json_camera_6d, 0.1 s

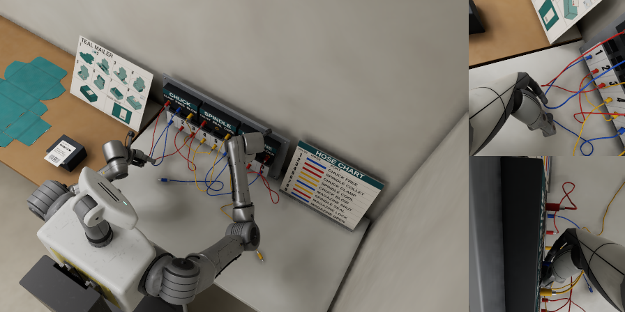R 28 -49 1838, -38 -42 82, 19 83 52, 1, tips 18 37 121, 19 61 123, 7 49 67, -11 46 60. L -342 21 1842, 79 30 53, 54 8 -84, 12, tips 16 -31 122, 18 -71 123, 7 -47 80, -11 -44 71. Base. Camera 1715, 8 -54 -84
{"right": {"position": [0.028, -0.049, 1.838], "rotation": [0.905, -0.355, 0.232, 0.195, 0.834, 0.517], "gripper": 0.001, "thumb": [0.018, 0.037, 0.121], "index": [0.019, 0.061, 0.123], "middle": [0.007, 0.049, 0.067], "ring": [-0.011, 0.046, 0.060]}, "left": {"position": [-0.342, 0.021, 1.842], "rotation": [0.294, -0.951, 0.095, 0.535, 0.081, -0.841], "gripper": 0.012, "thumb": [0.016, -0.031, 0.122], "index": [0.018, -0.071, 0.123], "middle": [0.007, -0.047, 0.080], "ring": [-0.011, -0.044, 0.071]}, "base": [0.000, 0.000, 0.000]}

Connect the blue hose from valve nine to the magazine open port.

{"right": {"position": [0.032, -0.053, 1.843], "rotation": [0.909, -0.342, 0.238, 0.185, 0.842, 0.506], "gripper": 0.000, "thumb": [0.018, 0.036, 0.121], "index": [0.019, 0.060, 0.122], "middle": [0.007, 0.049, 0.067], "ring": [-0.011, 0.046, 0.060]}, "left": {"position": [-0.340, 0.020, 1.845], "rotation": [0.295, -0.951, 0.098, 0.537, 0.080, -0.840], "gripper": 0.012, "thumb": [0.016, -0.031, 0.122], "index": [0.018, -0.071, 0.124], "middle": [0.007, -0.047, 0.080], "ring": [-0.011, -0.044, 0.071]}, "base": [0.000, 0.000, 0.000]}
